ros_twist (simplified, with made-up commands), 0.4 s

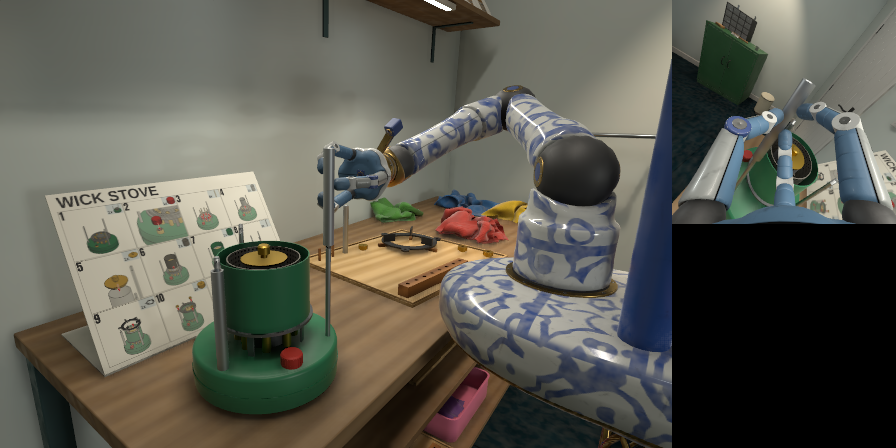R 322 255 300, -18 98 -1, 98 18 0, 23, tips 0 -9 147, 20 14 147, -21 14 147. Base. Camera -51 717 394, 60 -76 -25, -78 -63 1

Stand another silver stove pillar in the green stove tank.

twist: {linear: {x: 0.001, y: 0.000, z: -0.022}, angular: {x: 0.00, y: 0.00, z: 0.00}}
gripper: {position: 0.008}
thumb: {thumb_x: 0.000, thumb_y: 0.000, thumb_z: 0.000}
index: {index_x: 0.000, index_y: 0.000, index_z: 0.000}
middle: {middle_x: 0.000, middle_y: 0.000, middle_z: 0.000}
cmd_vel: {linear: {x: 0.000, y: 0.000}, angular: {z: 0.000}}
